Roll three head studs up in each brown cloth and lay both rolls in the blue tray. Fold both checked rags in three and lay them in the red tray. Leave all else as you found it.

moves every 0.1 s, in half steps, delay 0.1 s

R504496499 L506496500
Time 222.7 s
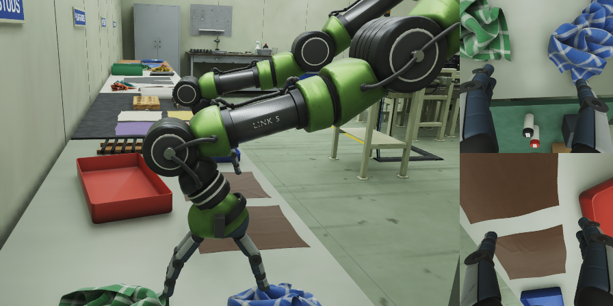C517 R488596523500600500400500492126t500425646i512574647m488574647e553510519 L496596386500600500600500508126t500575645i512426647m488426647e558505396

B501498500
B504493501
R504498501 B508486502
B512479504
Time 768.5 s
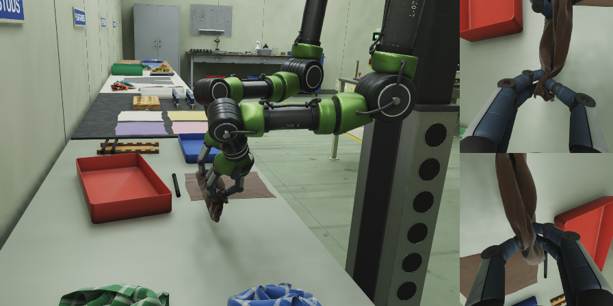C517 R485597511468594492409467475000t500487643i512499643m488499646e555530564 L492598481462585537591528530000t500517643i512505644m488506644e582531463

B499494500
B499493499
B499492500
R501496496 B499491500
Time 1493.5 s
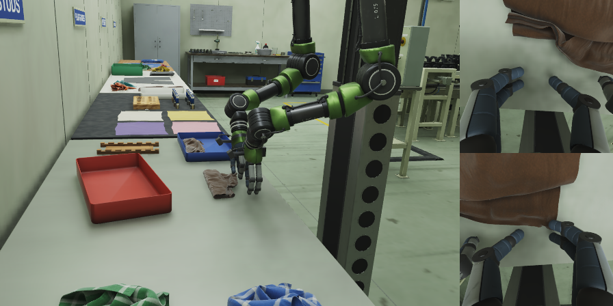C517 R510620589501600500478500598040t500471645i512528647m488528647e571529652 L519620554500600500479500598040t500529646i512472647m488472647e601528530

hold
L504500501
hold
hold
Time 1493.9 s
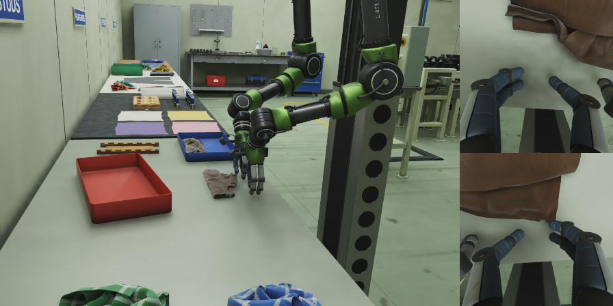C517 R512620589501600500478500598040t500471645i512528647m488528647e571529653 L520620555500600500479500598040t500529646i512472647m488472647e602528529

hold
R502490501 L500492500
R502482501 L500486500
R502470501499498502500 L498476499
R500464500499494502500 L496472499498498499500
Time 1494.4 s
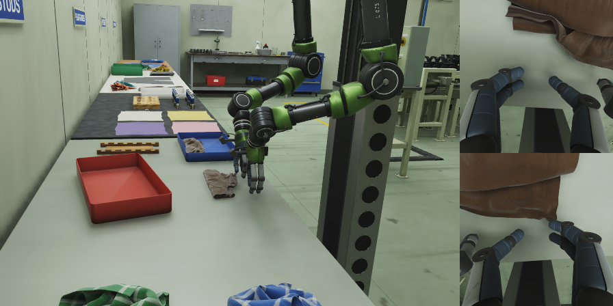C517 R512618589501600500478500598040t500471645i512528647m488528647e572528653 L520619555500600500479500598040t500529646i512472647m488472647e602528529

R494462500499484504500 L493470496
R485464499499474504500 L489472494
R473468498498466506500 L484476486500500500500
R465472497498464506500 L475478479
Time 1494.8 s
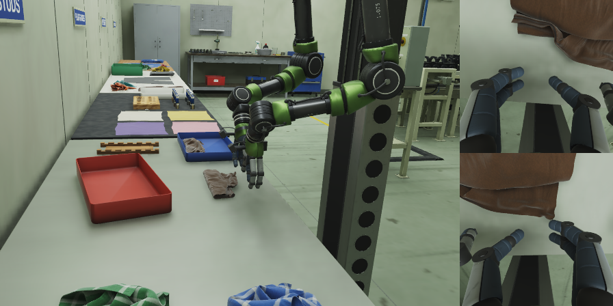C517 R511613589499600499470500595040t500471645i512528647m488528647e573528653 L519614554500600499478501598040t500529646i512472647m488472647e603528529

R459476497498462506500 L470482471
R459480497499462504500 L464484467
R459482497500462506500 L463486467
R463486496502462507500 L463490467
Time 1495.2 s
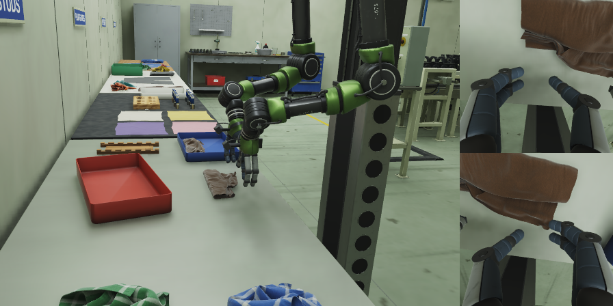C517 R504609588496600497449500586040t500471645i512528647m488528647e568530648 L514611549500600500478500598040t500529646i512472647m488472647e599529532

R466488495503462509500 L464494469
R468488494505462510500 L463496473
R471490492507462511500 L464498475
R472490491507464511500 L461498477
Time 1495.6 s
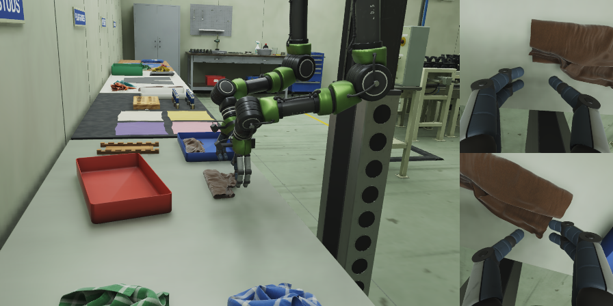C517 R499607588492600498435496576040t500471645i512528647m488528647e564530646 L508611545500600500478500598040t500529646i512472647m488472647e595530533

R472492491507464511500 L463500477
R472494491507464511500 L463500479
R475496492506468508500 L466502482
R482496492504474506500 L473502487
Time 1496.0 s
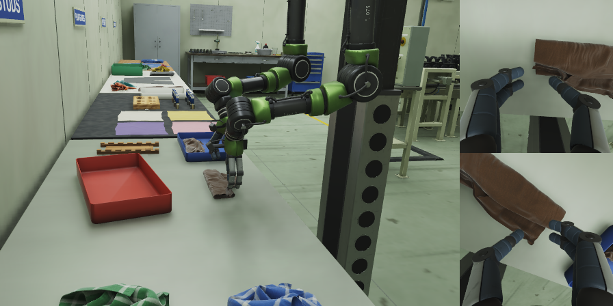C517 R494606586486599500422489561040t500471645i512528647m488528647e559531643 L502611542500600500478500598040t500529646i512472647m488472647e589531533

R489496494503484505500 L484500492
hold
hold
hold
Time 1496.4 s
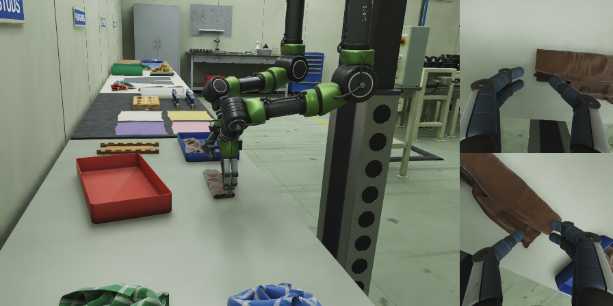C517 R492606585484599500417487554040t500471645i512528647m488528647e557531642 L499611540500600500479500598040t500529646i512472647m488472647e585531533

hold
L501504498496500499500
L502510494490500499500
L504516493484500497500
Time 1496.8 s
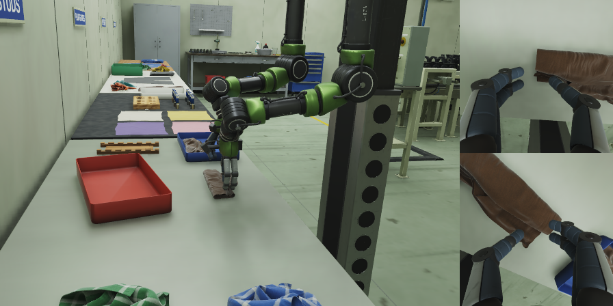C517 R492606585484599500417486553040t500471645i512528647m488528647e557531642 L499611540501600499478501598040t500529646i512472647m488472647e585531533

L507520492480500498500
L506520494480500496500
L508518496486500498500
L508516501
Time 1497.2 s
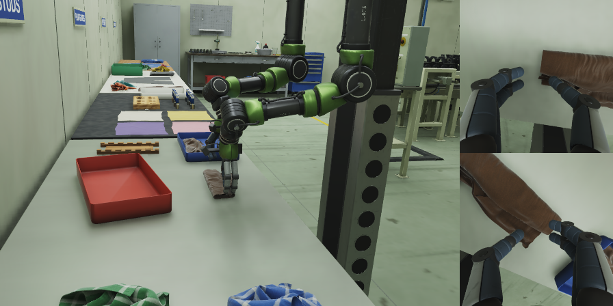C517 R492606585484599500417486553040t500471645i512528647m488528647e557531642 L500614538502599489479511597040t500529646i512472647m488472647e585531532

L510514501496500501500
L512512502
L514510502
L513510504
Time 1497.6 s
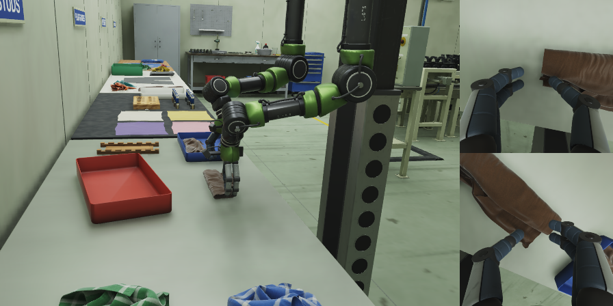C517 R492606585484599500417486553040t500471645i512528647m488528647e557531642 L501617538503599486479514597040t500529646i512472647m488472647e585531532

L513508504
L511508504
L512508502
hold
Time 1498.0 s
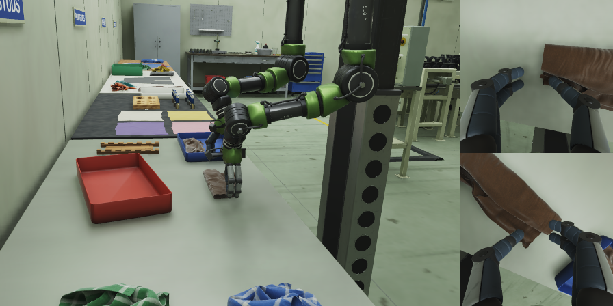C517 R492606585484599500417486553040t500471645i512528647m488528647e557531642 L503618539503599486479514597040t500529646i512472647m488472647e586531532

L508504501
hold
hold
hold
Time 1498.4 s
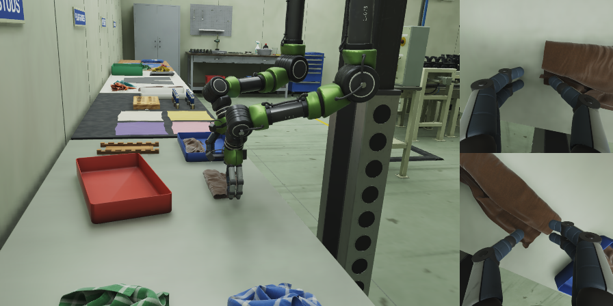C517 R492606585484599500417486554040t500471645i512528647m488528647e557531642 L504619539503599486479514597040t500529646i512472647m488472647e587531532

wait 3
L502500501t500500499
hold
hold
L506500502
L509500503t500500501
L513500504
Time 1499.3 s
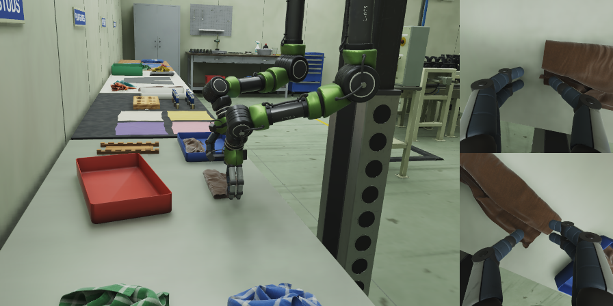C517 R492606585484599500417486553040t500471645i512528647m488528647e557531642 L504619539503599486479514597040t500529645i512472647m488472647e587531532

L516500503
L516500503
L516502503
L516502503t500501500
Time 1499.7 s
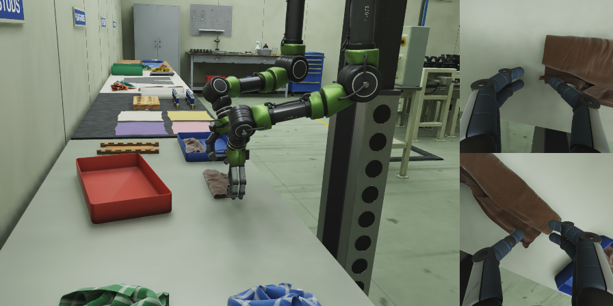C517 R492606585484599500417486553040t500471645i512528647m488528647e557531642 L506619540502599486479514597039t500529646i512472647m488472647e589531532

L516500503
L516500503
L515500505
L515500505
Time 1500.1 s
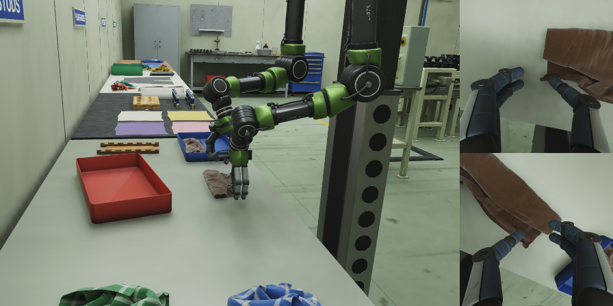C517 R492606585484599500417486553040t500471645i512528647m488528647e557531642 L508619540503599486479514597040t500529646i512472647m488472647e591530532

L516500503
L516500503
L516500503
hold
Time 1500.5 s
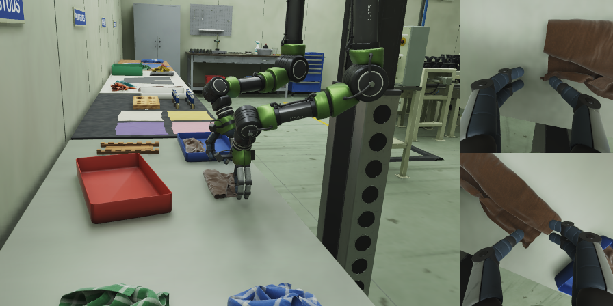C517 R492606585484599500417486553040t500471645i512528647m488528647e557531642 L511620541503599486479514597040t500529646i512472647m488472647e593530532

hold
hold
L502500501
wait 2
L504500501
L508500501
